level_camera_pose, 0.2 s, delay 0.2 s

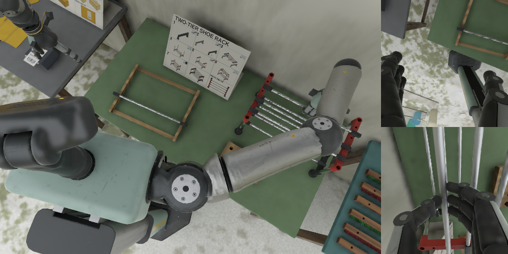R 495 984 370, 0 100 0, -52 0 -85, 6, tips 0 -13 144, 23 11 146, 0 11 146, -23 11 146. L -506 816 529, -1 100 0, 97 1 -24, 126, tips 0 76 145, 23 -74 147, 0 -74 147, -23 -74 147. Base. Camera 1260, -1 96 29, 100 1 0
R624746343500600500448500415006t500500500i500500500m500500500r500500500 L373704382499600500597501476126t500500500i500500500m500500500r500500500 B500500500

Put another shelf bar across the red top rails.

R623747343500600501448501415000t500518491i500491497m500490496r500490496
